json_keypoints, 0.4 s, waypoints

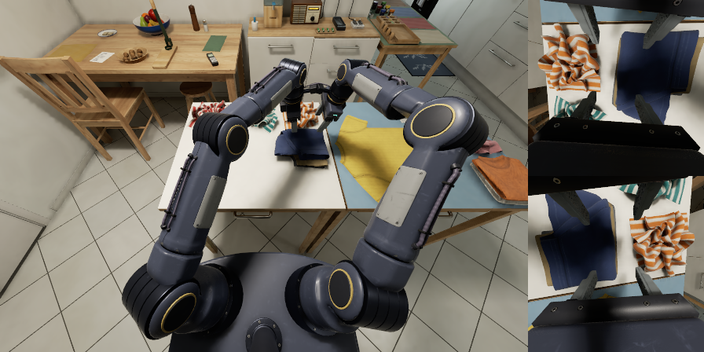R 647 -221 930, 21 17 -96, 98 0 21, 70. L 649 -120 930, 22 -17 -96, -98 1 -22, 70. Base. Head 0 56. Camera 45 -1 1442, 56 0 -83, 0 -100 0
{"right": {"points": [622.1, -241.6, 1045.8, 603.7, -220.8, 920.8, 691.3, -221.2, 940.0]}, "left": {"points": [622.7, -99.1, 1045.0, 604.5, -119.6, 919.7, 692.7, -120.1, 939.6]}, "base": [0.0, 0.0, 0.000], "head": [-0.001, 0.979]}

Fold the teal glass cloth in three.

{"right": {"points": [617.8, -243.2, 1062.5, 599.3, -222.4, 937.4, 686.9, -222.7, 956.5]}, "left": {"points": [618.6, -96.5, 1061.6, 600.2, -117.0, 936.3, 688.4, -117.6, 956.0]}, "base": [0.0, -0.1, 0.000]}
